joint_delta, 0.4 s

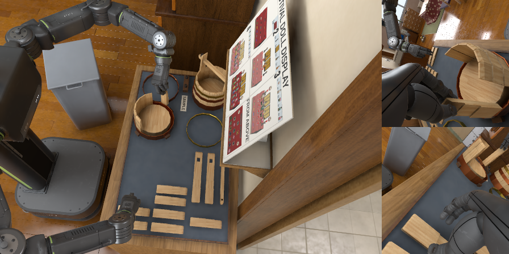R joints 96 59 -118 88 135 -56 -83, 494 -267 58, 0 0 -100, 0 100 0, 39, tips 13 14 104, 20 65 105, 5 65 105, -8 34 55, -18 33 50. L joints 88 49 -86 81 124 -70 -93, 566 188 171, 31 -13 -94, 38 93 0, 2, tips 12 -31 105, 21 -44 106, 5 -46 105, -9 -35 47, -18 -35 43. Torso joints 619. Base. Camera 669 -495 1183, 2 46 -89, 99 8 6

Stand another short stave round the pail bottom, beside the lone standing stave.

R493498501497500504496499t500500500i500500500m500500500r500500500l500500500 L492521502530498532520498t503484494i497508498m500507497r500500500l501501501
